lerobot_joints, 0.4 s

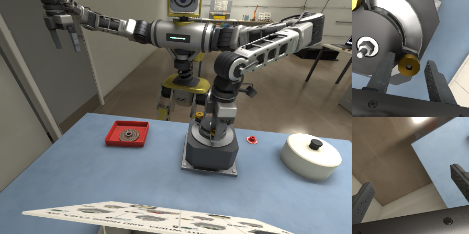R joints 131 80 -103 102 -76 115 -151, 351 -420 332, 0 0 -100, 7 100 0, 110. L joints 113 52 -120 99 103 -76 -26, 457 269 168, 0 -1 -100, 93 37 0, 44. Torso joints 396. Base. Camera 875 290 498, -77 -29 -57, -37 93 2
{"right_j1.pos": 130.8, "right_j2.pos": 79.6, "right_j3.pos": -102.9, "right_j4.pos": 102.2, "right_j5.pos": -76.3, "right_j6.pos": 115.2, "right_j7.pos": -151.0, "right_grip.pos": 100, "left_j1.pos": 113.4, "left_j2.pos": 51.5, "left_j3.pos": -120.4, "left_j4.pos": 99.1, "left_j5.pos": 102.9, "left_j6.pos": -76.3, "left_j7.pos": -26.0, "left_grip.pos": 40, "t1.pos": 396.0, "forward.pos": 0.0, "left.pos": 0.0, "turn_left.pos": 0.0}

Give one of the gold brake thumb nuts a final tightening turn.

{"right_j1.pos": 130.9, "right_j2.pos": 79.5, "right_j3.pos": -102.8, "right_j4.pos": 102.1, "right_j5.pos": -76.2, "right_j6.pos": 115.3, "right_j7.pos": -151.0, "right_grip.pos": 100, "left_j1.pos": 113.9, "left_j2.pos": 51.5, "left_j3.pos": -121.2, "left_j4.pos": 99.5, "left_j5.pos": 103.0, "left_j6.pos": -75.8, "left_j7.pos": -25.9, "left_grip.pos": 40, "t1.pos": 395.2, "forward.pos": 0.1, "left.pos": 0.0, "turn_left.pos": 0.0}
